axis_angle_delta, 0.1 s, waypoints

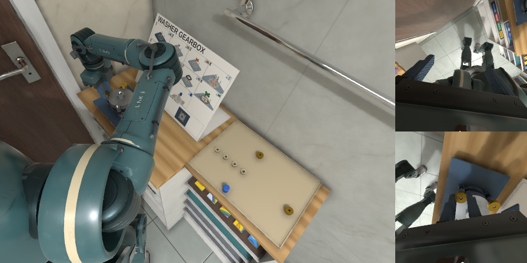R 522 -55 87, -1 -1 -100, 96 -29 -1, 23. L 241 243 453, 0 0 -100, 0 -100 0, 110. Base. Camera -56 -344 679, 57 -7 -82, -2 -100 8

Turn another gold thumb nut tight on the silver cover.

right position: 0.0 0.0 0.1; rotation: -0.18 0.57 0.80 0.7; gripper: 3.2
left position: 0.0 0.0 0.0
base: 0.0 0.0 0.0
